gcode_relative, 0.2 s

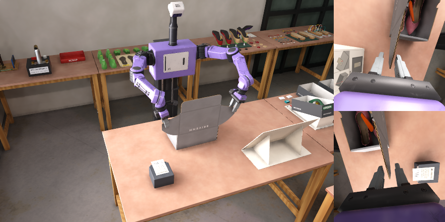R 660 -261 256, -6 25 -97, 100 6 -5, 32. L 643 211 256, -5 -26 -96, -100 -2 5, 33. Base. Camera 1936 -706 1255, -78 28 -56, 33 95 1

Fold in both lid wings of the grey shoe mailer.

T1 G91 G1 X0.0 Y0.7 Z-1.7 A0.0 B0.0 C0.0 S0.1
T2 G91 G1 X-0.2 Y-0.6 Z-0.5 A0.0 B0.2 C-0.1 S0.0
